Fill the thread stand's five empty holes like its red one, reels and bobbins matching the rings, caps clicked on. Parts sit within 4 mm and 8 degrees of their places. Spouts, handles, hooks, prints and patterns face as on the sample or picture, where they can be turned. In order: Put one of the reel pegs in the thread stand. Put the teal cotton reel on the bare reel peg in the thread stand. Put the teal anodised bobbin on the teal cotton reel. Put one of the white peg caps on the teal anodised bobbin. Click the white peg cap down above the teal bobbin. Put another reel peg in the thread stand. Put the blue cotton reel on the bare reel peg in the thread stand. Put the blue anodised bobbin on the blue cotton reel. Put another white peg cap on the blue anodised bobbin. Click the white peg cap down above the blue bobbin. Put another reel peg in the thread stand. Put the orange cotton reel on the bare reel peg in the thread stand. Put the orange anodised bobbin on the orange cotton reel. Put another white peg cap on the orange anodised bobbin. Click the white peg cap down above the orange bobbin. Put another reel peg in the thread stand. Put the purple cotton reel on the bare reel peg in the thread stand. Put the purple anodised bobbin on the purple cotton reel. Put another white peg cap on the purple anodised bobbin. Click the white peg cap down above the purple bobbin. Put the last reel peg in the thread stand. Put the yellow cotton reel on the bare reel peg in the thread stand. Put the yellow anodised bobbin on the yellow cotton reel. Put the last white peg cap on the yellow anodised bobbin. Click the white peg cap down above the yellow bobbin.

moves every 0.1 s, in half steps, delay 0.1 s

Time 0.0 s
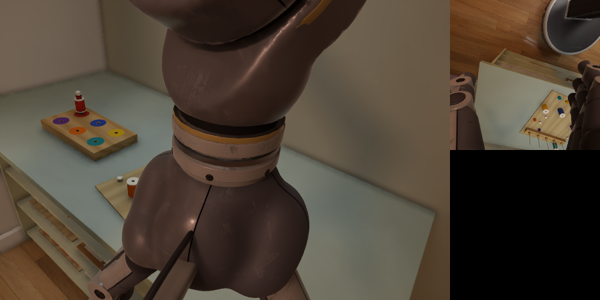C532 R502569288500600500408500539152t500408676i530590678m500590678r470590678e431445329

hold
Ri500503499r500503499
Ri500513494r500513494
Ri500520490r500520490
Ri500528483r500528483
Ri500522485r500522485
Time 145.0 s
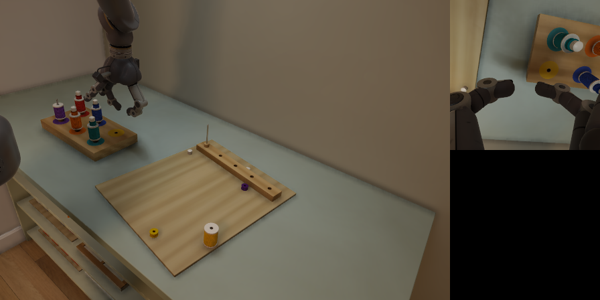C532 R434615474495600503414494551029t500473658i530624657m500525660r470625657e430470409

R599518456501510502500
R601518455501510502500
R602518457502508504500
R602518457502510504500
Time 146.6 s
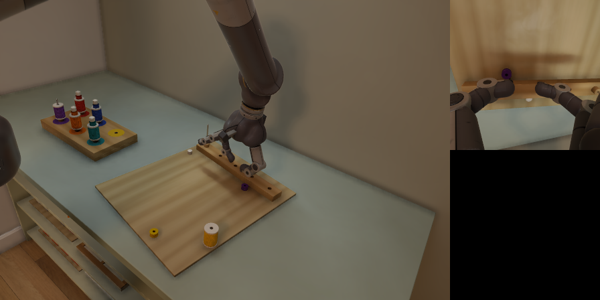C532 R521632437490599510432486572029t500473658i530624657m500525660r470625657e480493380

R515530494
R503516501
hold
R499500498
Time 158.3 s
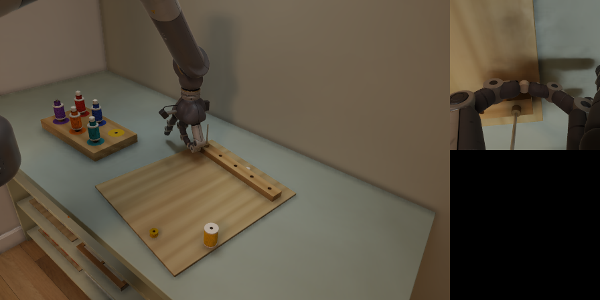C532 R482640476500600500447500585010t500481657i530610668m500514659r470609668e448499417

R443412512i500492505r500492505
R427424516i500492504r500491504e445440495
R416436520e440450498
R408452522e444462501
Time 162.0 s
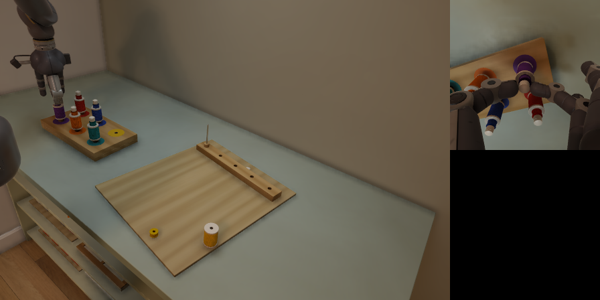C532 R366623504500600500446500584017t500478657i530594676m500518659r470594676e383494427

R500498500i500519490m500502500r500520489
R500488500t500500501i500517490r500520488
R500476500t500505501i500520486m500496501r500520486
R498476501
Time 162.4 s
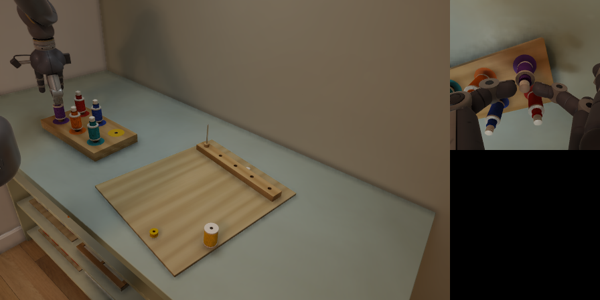C532 R366622504500600500446500584022t500476657i530611668m500521660r470612667e383493426

R498484501t500505500m500495500
R498494501t500504500m500495500
Rt500503500i500501499m500495500
Rt500503500m500495500
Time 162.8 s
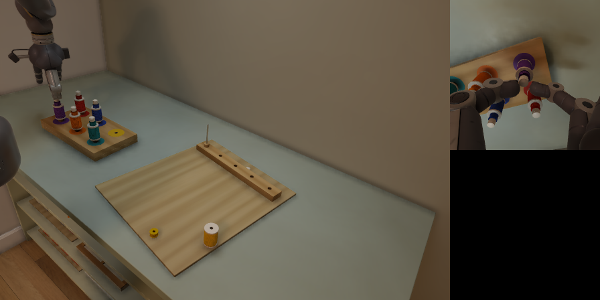C532 R366618504500600500446500584012t500481658i530624658m500516660r470624657e383491425

Rt500504500m500495500
R500504500t500504500m500495500
R500506500t500504500m500495500
R501512497t500505500
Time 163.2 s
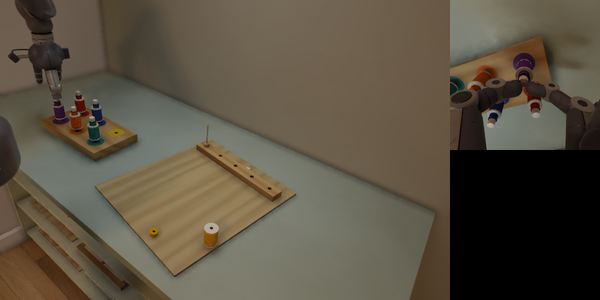C532 R366618504500600500446500584002t500485658i530625657m500510660r470624657e383491425

R501518497
R501524497t500504500
R499532498t500499500m500498499
R501538497t500501499i500496504m500494498r500496503
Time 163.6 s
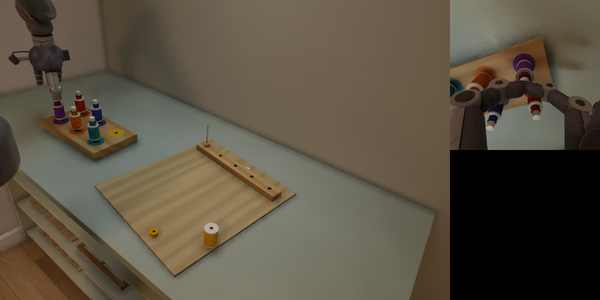C532 R366620504500600501446499584000t500489657i530625657m500508659r470624657e383492426

R503544496t500502499i500493506m500491497r500493506
R502542495t500504500i500493506r500493506
Rt500504501i500492506r500492506
R502540495i500492506r500492506
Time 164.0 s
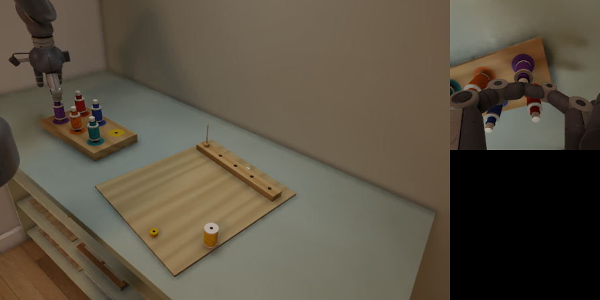C532 R366621504500600501446499584000t500488653i530619662m500507656r470619662e383493426

Ri500492506r500492506
R502534495i500492505r500492505
R503500496i500492505r500492505
R504462495i500493504r500492504
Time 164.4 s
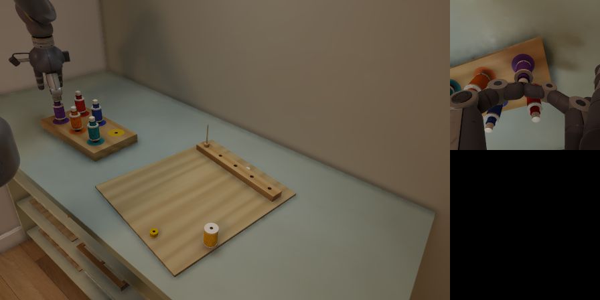C532 R366621504500600501446499584000t500488653i530610669m500507656r470609669e382493426

R518434495498504501500i500493504r500492504
R537424494501508502500
R570452487500514500500t500501499i500503498m500498497r500503498e527456483
R594482486498518501500t500495501i500515490m500507500r500517490e535468488
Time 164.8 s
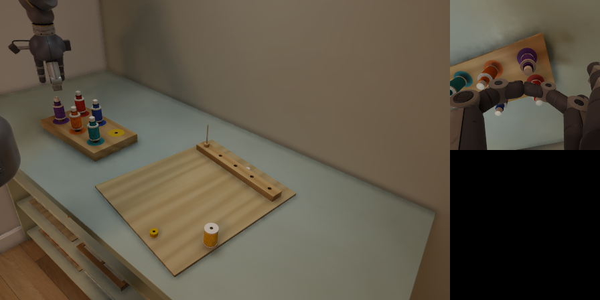C532 R370609503500600501449499586000t500488657i530601674m500506659r470600674e385485423

R606498482498522501500t500491502i500516489m500513501r500520487e545478494
R609500482500524500500t500491502i500516489m500512502r500517488
R608502481500524500500t500493501i500512491r500511491
R608504481497524499500
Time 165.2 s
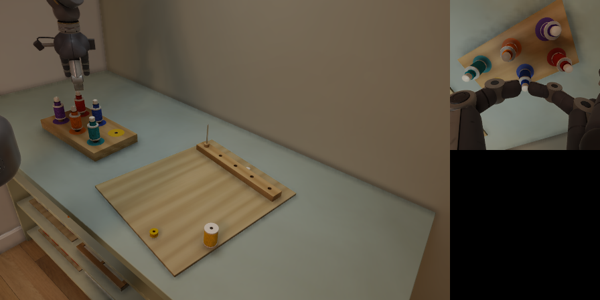C532 R392607499499600500463499593012t500481658i530617663m500516660r470619662e394478420

R609506482497524499500i500503497
R607504483500524500500m500501500
R608504481500522500500
R608504481500522500500i500503497
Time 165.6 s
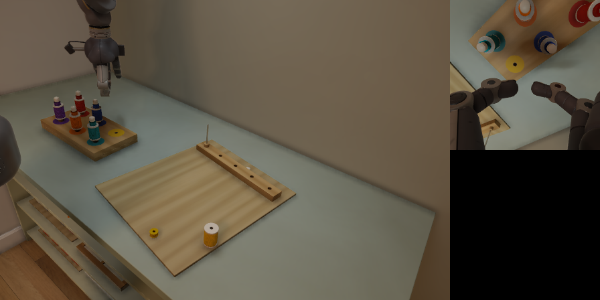C532 R415608495499600500481500598019t500478658i530623659m500520660r470625657e405477419

R606504482500524500500
R606504482500524500500
R608504481500524500500
R609504482499524498500i500504496
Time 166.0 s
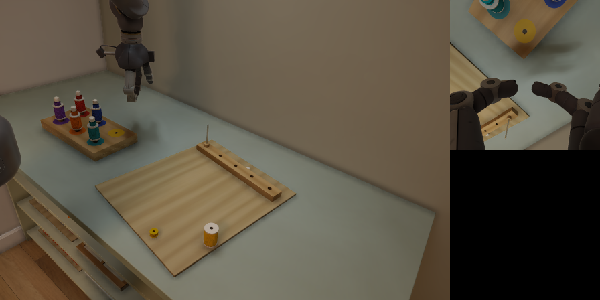C532 R439609491499600500499500600019t500477658i530622660m500520660r470625657e416477418

R609504482499522498500
R606504482500522500500
R608502481500524500500
R608504481500524500500
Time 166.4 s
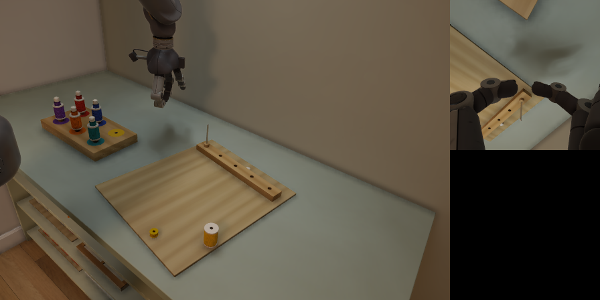C532 R463610487499600499516501599020t500477658i530622660m500520660r470625657e427481417

R607506483500522500500
R602508484500522500500
R589520484500518500500
R569532488500510500500
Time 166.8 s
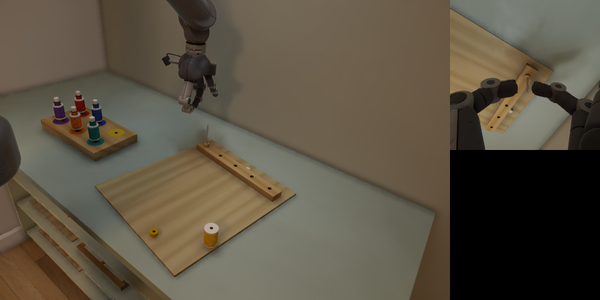C532 R489611482499600499535501593020t500477658i530622660m500520660r470625657e441490416

R540536494502504499500
R515530499502502499500
R502516499
hold
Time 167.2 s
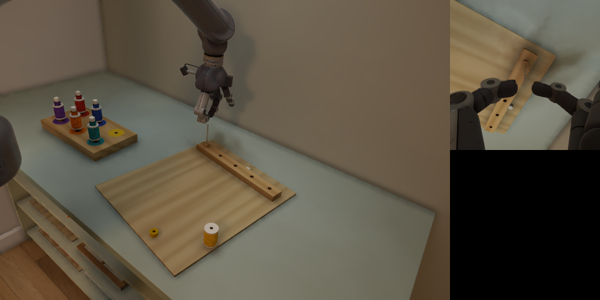C532 R496618481498600499539501592020t500477658i530622660m500520660r470625657e445495417

hold
hold
R500524500501500497500
R500552500e492530515
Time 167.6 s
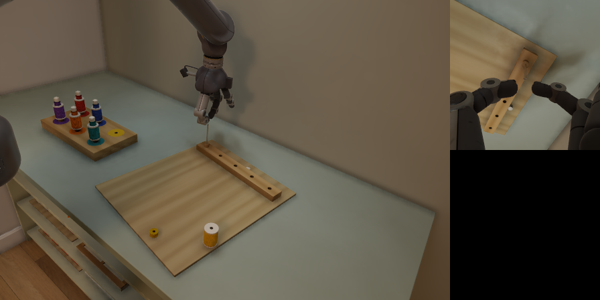C532 R497618481498600500539501592020t500477658i530622660m500520660r470625657e445495417

R498578501501500497500e499548519
R498586501t500505500i500503497m500495500
R499572498
R502546499t500505500m500495500
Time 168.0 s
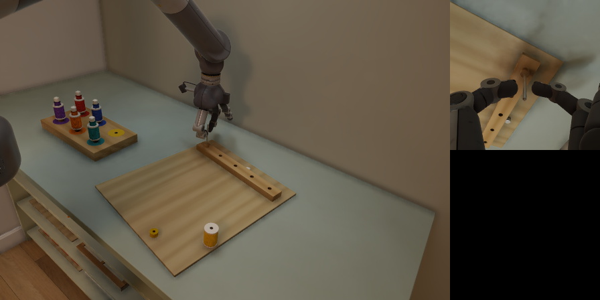C532 R496634481500600500539500592018t500478658i530622660m500519660r470625657e446505420

R500520500t500504500m500494500
Rt500504500m500495500
Rt500504500m500495500
Rt500504499m500494499
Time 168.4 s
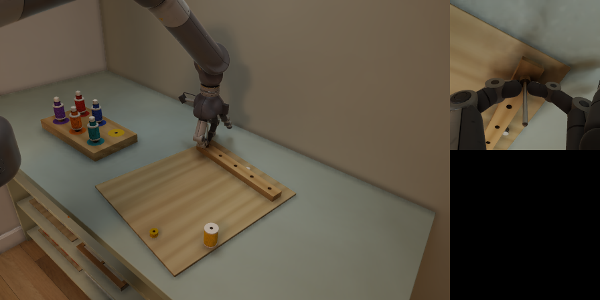C532 R496640481500600500539500592006t500483658i530621660m500512661r470625657e447509421

Rt500500499m500499499
R500500500t500501498i500503498m500496497r500499501
R500498500t500503497i500499501m500494495r500495504
R500486500t500505497i500494505m500492495r500491508
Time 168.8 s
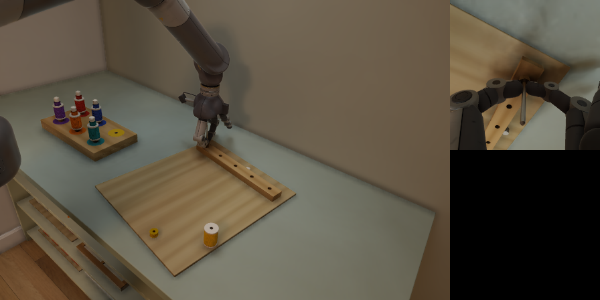C532 R496640481500600500539500592003t500484658i530621660m500510660r470625657e447509421

R500470500t500504498i500492506m500493497
R496456500500502500500t500504498i500491507r500492506
R487448500500506500500i500493505r500492506
R457450505498516501500i500492505m500493496r500492506
